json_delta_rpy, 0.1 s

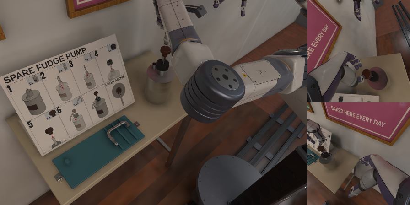R 476 149 356, -33 32 -89, 80 60 -8, 96, tips 15 -12 123, 21 106 124, 4 106 125, -13 107 122, -28 104 102. L 385 449 314, 1 0 -100, -80 60 -1, 26, tips 15 -25 124, 23 -67 125, 6 -66 125, -10 -40 66, -21 -39 59. Base. Camera -247 801 796, 57 -31 -76, -34 -93 13

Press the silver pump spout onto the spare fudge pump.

{"left": {"grip": 0.21, "thumb": {"thumb_x": 0.0, "thumb_y": -1.1, "thumb_z": -0.7}, "index": {"index_x": -0.1, "index_y": 1.3, "index_z": -1.0}, "middle": {"middle_x": 0.0, "middle_y": 1.1, "middle_z": -0.7}, "little": {"little_x": -0.3, "little_y": -1.0, "little_z": -0.1}}}
